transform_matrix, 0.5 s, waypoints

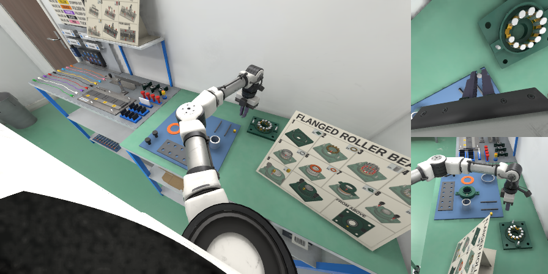R 864 102 929, 0 0 -100, -33 -95 0, 12. Base. Head 26 50. Camera 239 34 1434, 58 28 -77, 44 -90 0
matrix: 0.945 -0.326 0.000 0.864 -0.326 -0.945 -0.004 0.102 0.002 0.004 -1.000 0.929; gripper: 0.012
base: 0.000 0.000 0.000
head: 0.451 0.871

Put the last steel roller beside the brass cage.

matrix: 0.862 -0.507 -0.003 0.900 -0.507 -0.862 -0.002 0.006 -0.002 0.003 -1.000 0.924; gripper: 0.008
head: 0.449 0.871
